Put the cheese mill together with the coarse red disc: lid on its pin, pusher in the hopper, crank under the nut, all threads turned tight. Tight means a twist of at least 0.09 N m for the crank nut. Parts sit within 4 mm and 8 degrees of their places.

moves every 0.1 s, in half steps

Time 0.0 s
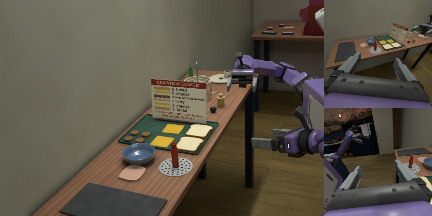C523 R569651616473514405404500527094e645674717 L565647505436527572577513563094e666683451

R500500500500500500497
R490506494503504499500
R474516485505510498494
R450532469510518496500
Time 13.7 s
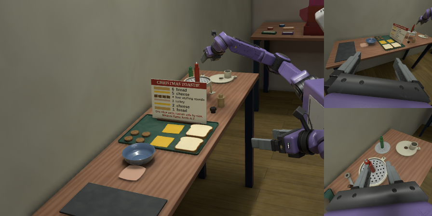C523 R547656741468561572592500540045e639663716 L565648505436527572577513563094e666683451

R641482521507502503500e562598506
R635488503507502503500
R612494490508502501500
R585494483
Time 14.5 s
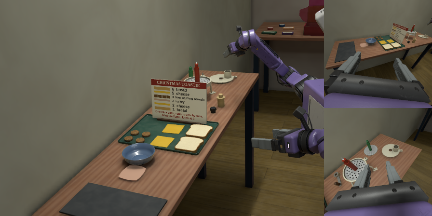C523 R578652742467556576592500539045e652681716 L565647505436527572577513563094e666683451

hold
hold
B502500497
B507500490
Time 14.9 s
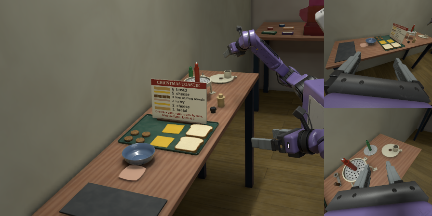C523 R578652742468556576592500539045e652681716 L565647505436527572577513563094e666683451

B514500478
R497500501 B522499466
L494502504 B529499454
R498502504 B535498445
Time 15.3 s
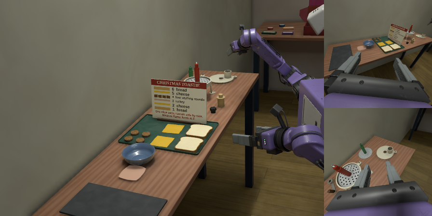C523 R585651749475556579595500530045e656681718 L550647515443527578582513556094e645683452

B540498438
R501502503 B545497431
B548497426
L497500503 B551496421
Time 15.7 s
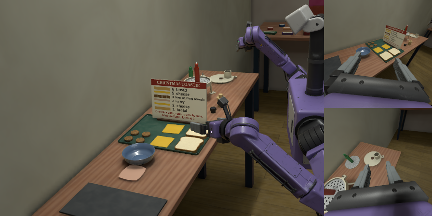C523 R601652764491556583599500511045e664682719 L520648541460527588592513538094e601683460

B552496420
R502500501 B552496419
B550496422
B548496425
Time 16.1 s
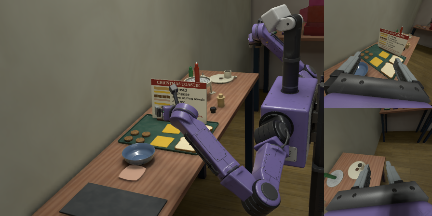C523 R624652777511556582599500487045e674682718 L492648580482527595598513515094e552683481

B545497431
B541497439
R500500500 B536498447
B529498456
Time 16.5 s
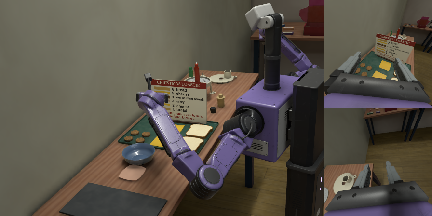C523 R643652783526556579595500469045e682682715 L477648614500527596599513497094e517683506

B522499466
R501498498 L502498494 B515499477
B508499489
R498498499 L500498494
